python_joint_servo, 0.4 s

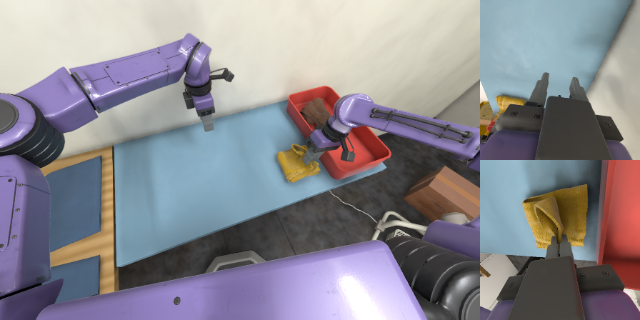R joints 120 78 48 118 -52 -82 47, 414 -296 835, -5 27 -96, 16 -95 -28, 7. L joints 105 12 74 72 78 100 -54, 560 19 923, 0 0 -100, 98 18 0, 44. Torso joints 679. Base. Head -10 58. Camera 118 -12 1380, 52 -9 -85, -17 -99 0
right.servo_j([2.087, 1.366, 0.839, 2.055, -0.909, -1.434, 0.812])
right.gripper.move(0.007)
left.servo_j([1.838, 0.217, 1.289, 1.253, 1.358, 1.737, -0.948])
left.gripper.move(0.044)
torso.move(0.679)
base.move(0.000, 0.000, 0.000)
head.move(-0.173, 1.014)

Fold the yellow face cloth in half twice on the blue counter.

right.servo_j([2.050, 1.377, 0.823, 2.014, -0.914, -1.377, 0.721])
right.gripper.move(0.006)
